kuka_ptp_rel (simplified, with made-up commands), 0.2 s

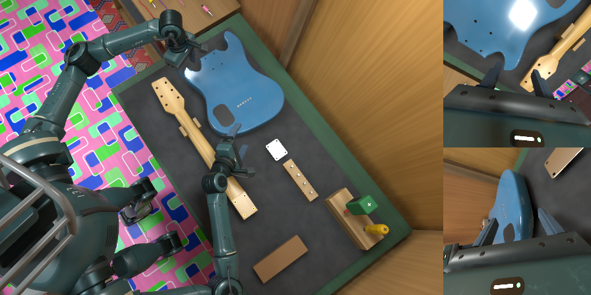R joints 67 25 -78 98 -157 47 113, 593 37 101, 74 50 -45, -3 -64 -77, 84. L joints 79 48 -58 75 -98 105 -35, 546 326 150, 4 -14 -99, -87 -50 3, 63. Torso joints 364. Base. Camera 400 -182 1128, 11 21 -97, 88 -48 0

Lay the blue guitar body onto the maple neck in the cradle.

R: PTP_REL {A1 -0.50, A2 -1.28, A3 -0.13, A4 -2.61, A5 -0.43, A6 -1.45, A7 -0.43}
L: PTP_REL {A1 -0.25, A2 -1.93, A3 -3.93, A4 -0.76, A5 -3.78, A6 0.02, A7 -1.95}
